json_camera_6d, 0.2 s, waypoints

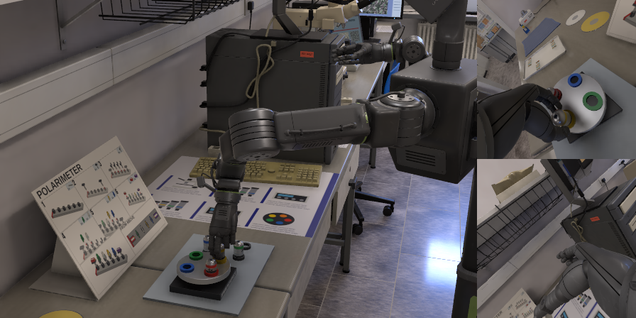R 311 -308 1909, -89 30 -34, -42 -27 87, 81, tips 13 -10 103, 18 89 104, 3 90 105, -11 90 102, -24 88 86. L -46 219 1587, 4 85 53, 23 -53 82, 31, tips 13 -17 105, 20 -61 105, 6 -61 106, -9 -34 55, -18 -33 50. Base. Camera 871, 0 -93 -36
{"right": {"position": [0.311, -0.308, 1.909], "rotation": [-0.166, -0.917, -0.362, -0.420, -0.267, 0.867], "gripper": 0.081, "thumb": [0.013, -0.010, 0.103], "index": [0.018, 0.089, 0.104], "middle": [0.003, 0.090, 0.105], "ring": [-0.011, 0.090, 0.102], "little": [-0.024, 0.088, 0.086]}, "left": {"position": [-0.046, 0.219, 1.587], "rotation": [-0.973, -0.088, 0.212, 0.226, -0.526, 0.820], "gripper": 0.031, "thumb": [0.013, -0.017, 0.105], "index": [0.020, -0.061, 0.105], "middle": [0.006, -0.061, 0.106], "ring": [-0.009, -0.034, 0.055], "little": [-0.018, -0.033, 0.050]}, "base": [0.000, 0.000, 0.000]}

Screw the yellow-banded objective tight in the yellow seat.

{"right": {"position": [0.311, -0.308, 1.910], "rotation": [-0.165, -0.917, -0.363, -0.420, -0.267, 0.867], "gripper": 0.081, "thumb": [0.013, -0.010, 0.103], "index": [0.018, 0.089, 0.104], "middle": [0.003, 0.090, 0.105], "ring": [-0.011, 0.090, 0.102], "little": [-0.024, 0.088, 0.086]}, "left": {"position": [-0.046, 0.219, 1.588], "rotation": [-0.966, -0.088, 0.241, 0.251, -0.520, 0.817], "gripper": 0.008, "thumb": [0.013, -0.026, 0.105], "index": [0.020, -0.053, 0.106], "middle": [0.006, -0.052, 0.106], "ring": [-0.009, -0.034, 0.055], "little": [-0.018, -0.034, 0.050]}, "base": [0.000, 0.000, 0.001]}
